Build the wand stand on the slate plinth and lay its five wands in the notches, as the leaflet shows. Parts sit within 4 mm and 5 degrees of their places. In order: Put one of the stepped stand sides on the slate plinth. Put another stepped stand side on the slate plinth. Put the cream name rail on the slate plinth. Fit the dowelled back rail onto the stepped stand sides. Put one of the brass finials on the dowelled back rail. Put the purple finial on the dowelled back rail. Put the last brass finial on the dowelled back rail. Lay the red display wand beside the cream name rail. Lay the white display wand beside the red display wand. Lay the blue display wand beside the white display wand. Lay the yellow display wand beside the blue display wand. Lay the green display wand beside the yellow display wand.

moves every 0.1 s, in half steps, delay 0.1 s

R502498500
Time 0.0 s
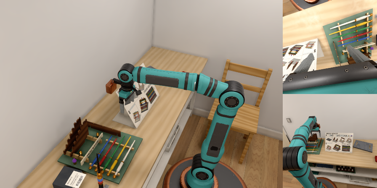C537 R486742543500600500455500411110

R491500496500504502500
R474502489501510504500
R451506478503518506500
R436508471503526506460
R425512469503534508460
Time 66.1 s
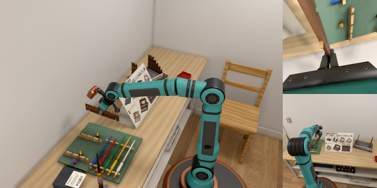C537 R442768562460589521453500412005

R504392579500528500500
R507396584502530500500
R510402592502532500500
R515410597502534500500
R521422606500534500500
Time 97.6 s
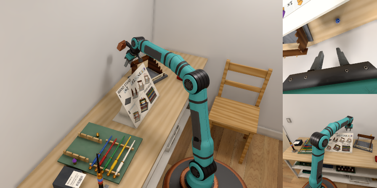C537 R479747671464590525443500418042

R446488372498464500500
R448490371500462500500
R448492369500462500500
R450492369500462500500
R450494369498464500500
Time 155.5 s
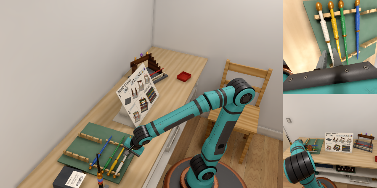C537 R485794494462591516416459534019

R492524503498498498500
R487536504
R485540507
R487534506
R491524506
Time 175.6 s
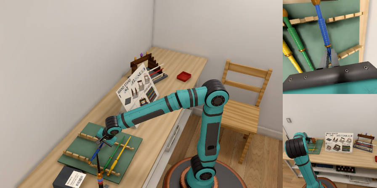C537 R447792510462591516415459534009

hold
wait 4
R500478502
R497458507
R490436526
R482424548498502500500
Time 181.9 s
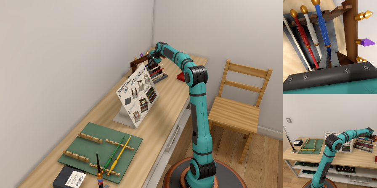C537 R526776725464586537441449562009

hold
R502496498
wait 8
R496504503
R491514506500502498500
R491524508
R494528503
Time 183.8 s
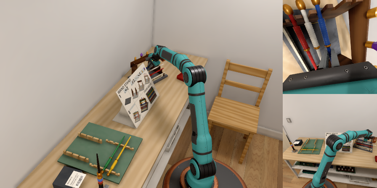C537 R524784726465586537441450563009

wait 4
R500498498502500500510
hold
hold
hold
R502496498
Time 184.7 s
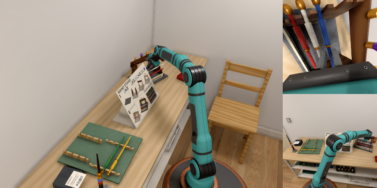C537 R524784726466586537441449562019

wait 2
R506480491
R515464481
R523448459500498500500
R525446437
R526450410498496500500
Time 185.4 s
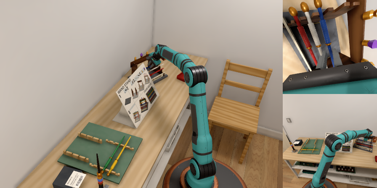C537 R526779724466586537440449562019

R529456391
R529462377498496498500
R527466371498494498500
R523470370497494496500
R521474370497494496500
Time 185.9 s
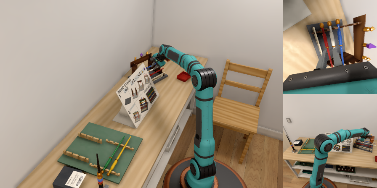C537 R532770700465587535439450561019

R519478369497494496500
R515480367497492496500
R508486366495492497500
R500490366495492497500
R490498366495492497500
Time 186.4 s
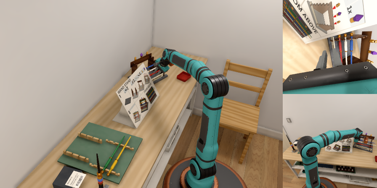C537 R536766671465588532434453559019

R480504367497492496500
R468510370497492496500
R461516373497492496500
R455518376495492497500
R451520377496492499500
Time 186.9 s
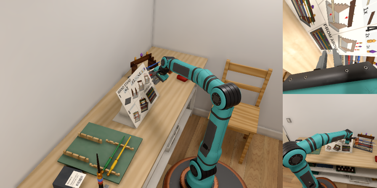C537 R531767641466590528430456556019

R449520377496492499500
R447518377498492498500
R448518379498490498500
R448518379498490498500
R450518379498490500500
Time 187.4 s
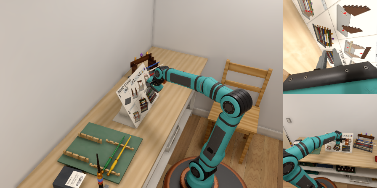C537 R519772614466591525426458552019

R451516377498492500500
R451516377498492500500
R451516377498492500500
R453516376498492500500
R453516374498492500500
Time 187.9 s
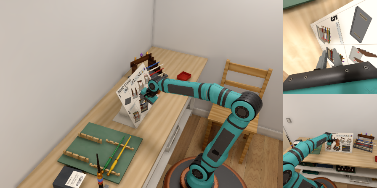C537 R508777586465591522422459547019

R455514374500490500500
R455514376500490502500
R457516376498492502500
R457514374498492502500
R457514374498492500500
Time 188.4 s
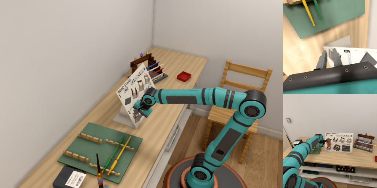C537 R498781559464591520419459542019

R459514373498492500500
R459514373498492500500
R458514371
R458516371498494500500
R461516373498494500500
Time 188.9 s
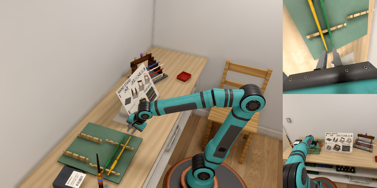C537 R489784530463591518417459538019

R461518375498494500500
R462518381498494500500
R465522397
R469524418498496500500
R475528452
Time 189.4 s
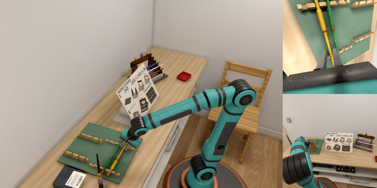C537 R481789504463591517416459535019

R482528481
R491518497
hold
hold
R500498500
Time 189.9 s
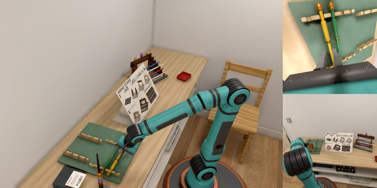C537 R477794498462591516415459534019

hold
hold
hold
R503498504
hold
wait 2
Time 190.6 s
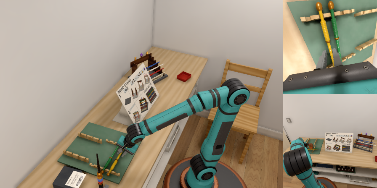C537 R477795498462591516415459534019

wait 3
R494518503498500500500
R487538506
R481550507
R483542507
R492526503
R498510502
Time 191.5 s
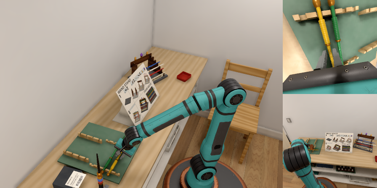C537 R473802499462591515415460535019

hold
hold
R502498500500500500481
hold
hold
hold
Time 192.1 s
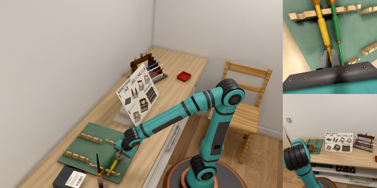C537 R473804499462591515415459535010

R502494502
R502480502
R502464502
R502448500
R502442500
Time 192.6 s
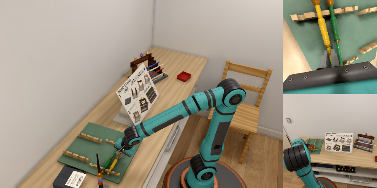C537 R473800499462591515415460535009

R502446500
R502460502
R500476502
hold
R502496500
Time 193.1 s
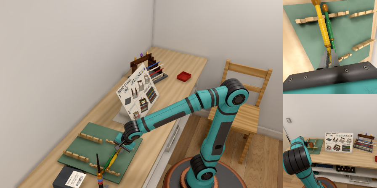C537 R473791499462591515415459535009

hold
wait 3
R503480504
R504462511
R511446537
R517444562500502500500
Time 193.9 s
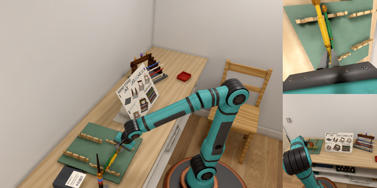C537 R473789500462591515415460535009

R524442589500504502500
R526440607
R527438617502506502500
R526438619502506500500
R522438620502506500500
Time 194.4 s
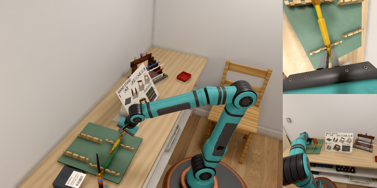C537 R478776519462591515416459536009

R520438620502506500500
R518438621502506502500
R518436621502508502500
R517436619502508502500
R515436619502508500500
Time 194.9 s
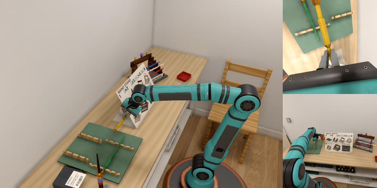C537 R482762546462591517418459540009

R514436620502508500500
R512436622502508500500
R510438622502508500500
R510438622502508502500
R510440622502508502500
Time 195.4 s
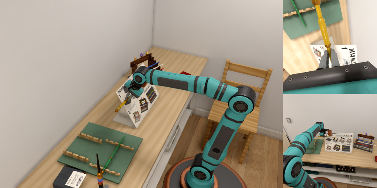C537 R485748573463591520420459544009

R510442624502508502500
R510444624502508502500
R511446626502508502500
R513450626502508502500
R513454628502508502500
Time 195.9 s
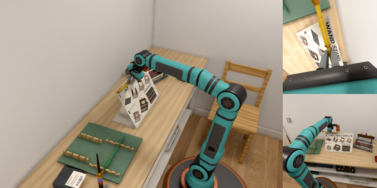C537 R487736601464590522424457548009

R513460630502508502500
R516466631502508502500
R518472631503508504500
R522480630503508504500
R525488630505508503500
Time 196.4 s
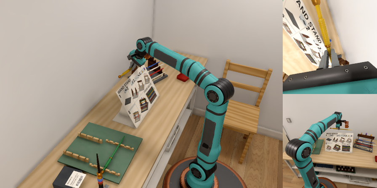C537 R490727631464590525427456552009

R528496631504508501500
R529506629504508501500
R533514628503508504500
R537522625503508504500
R540528621503508504500
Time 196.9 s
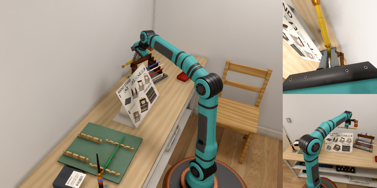C537 R496727661464589529431454556009

R540536619504508501500
R541542616504508501500
R545550614502508502500
R546554610502506502500
R548558607502506502500
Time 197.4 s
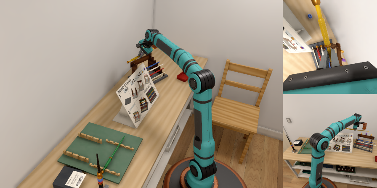C537 R505737688464587532435452559009

R547564603504506501500
R547568601502506502500
R548570597502506502500
R548574595502506502500
R542576588
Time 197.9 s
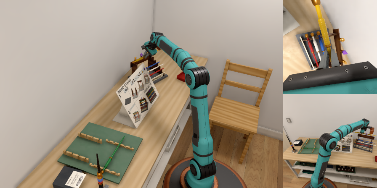C537 R515752713464587535438450561009

R532572574502504502500
R521562557
R506548535
R498534521
R493518507
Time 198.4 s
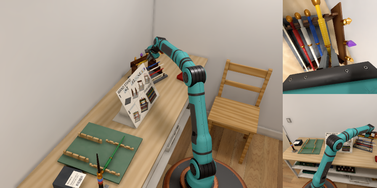C537 R522768729464586536440449562009

hold
hold
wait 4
R499496494
hold
hold
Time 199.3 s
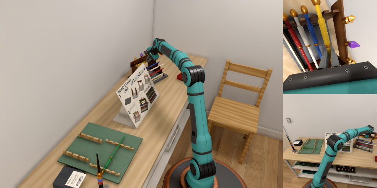C537 R521771730464586537440449562009

hold
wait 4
R496506503
R493516507
R493526507
R494528503
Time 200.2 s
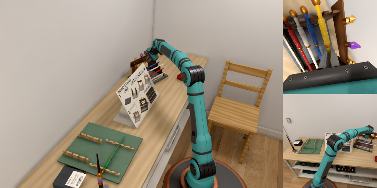C537 R520772731464586537440449562009

R498526498
R500524498
R502516498
hold
hold
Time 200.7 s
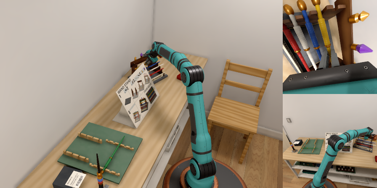C537 R519779731464586537440449562009

hold
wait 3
R502498498500500500510
hold
hold
hold
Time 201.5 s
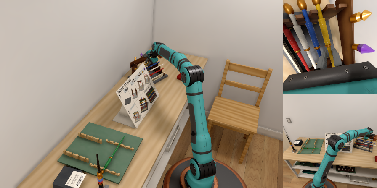C537 R520779731464586537440449562019

hold
hold
R506478491
R515462481
R528442462
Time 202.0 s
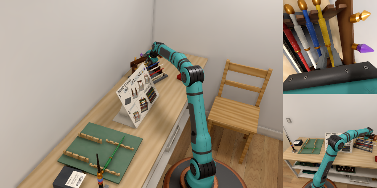C537 R520778731464586537440449562019

R537436445
R542434419500498498500
R543438399500496498500
R540448383500494498500
R536456374498494498500
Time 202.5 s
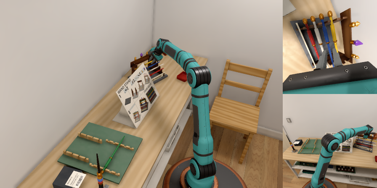C537 R528764715464586536439449561019

R527466369497494496500
R520472364497494496500
R512482364497494496500
R505488361495494497500
R497496362495492497500
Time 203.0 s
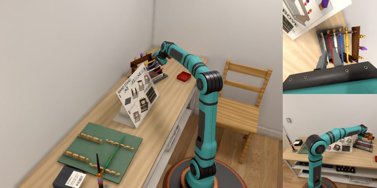C537 R533758686464587534436451559019

R492500363495492497500
R485506362495492497500
R481510363497492496500
R475514364497492496500
R472516367497492496500
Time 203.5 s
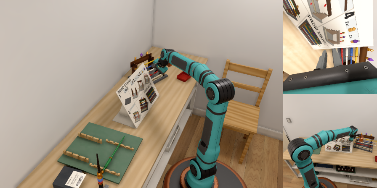C537 R530760655465589529431454556019

R468518368495492497500
R466520368495492497500
R462524369495492497500
R458526371497492496500
R457526374498492498500
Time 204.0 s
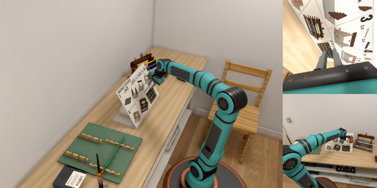C537 R523765625466591525427458553019

R455526374498490498500
R453528374498490498500
R449530375498490498500
R449528375498492500500
R447528377498492500500
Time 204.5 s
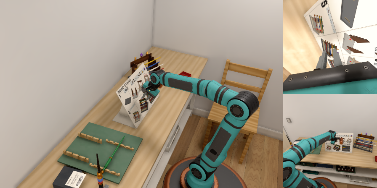C537 R512772597466591522423459548019

R447528377498492502500
R445528378498492500500
R445526378498492500500
R443526378498492502500
R443524378498492502500
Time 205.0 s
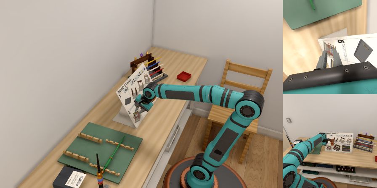C537 R500779570465592520420460544019

R443524376500492502500
R443522376500492500500
R443522376498492502500
R443520376498492502500
R445518376498492500500
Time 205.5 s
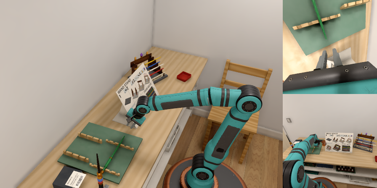C537 R487784542463591519418459540019

R445516374498492500500
R447514373498494500500
R449512375498494500500
R452512379
R455516396498496500500
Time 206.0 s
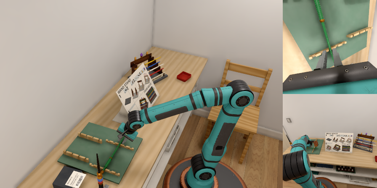C537 R475788515463591517416459536019

R461520418498496500500
R469526453
R478526480
R489518498
hold
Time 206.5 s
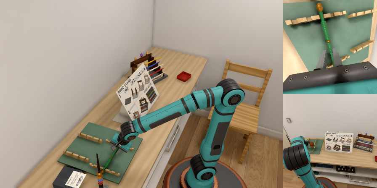C537 R468794501462591516415459534019

hold
R502498500
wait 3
R502498502
R503498504
hold
hold
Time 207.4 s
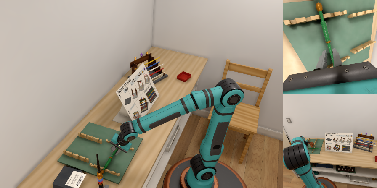C537 R468795501462591516415459534019

hold
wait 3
R494520503
R487540504
R481550507
R485542507
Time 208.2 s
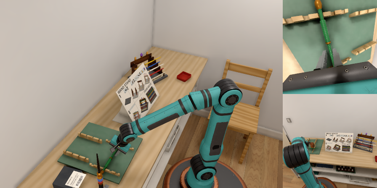C537 R466799502462591516415459534019

R491524506
hold
hold
hold
R502498500500500500481
hold
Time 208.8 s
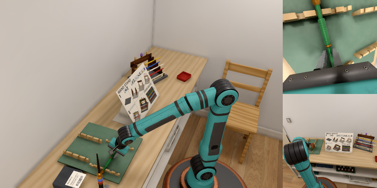C537 R464804503462591516415459534019

hold
hold
R502488502
R502474502
R502456502
R502444500
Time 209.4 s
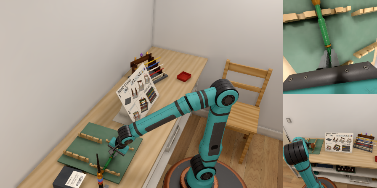C537 R464802503463591516415459534009

R502444500
R502452500
R502468502
R502482502
hold
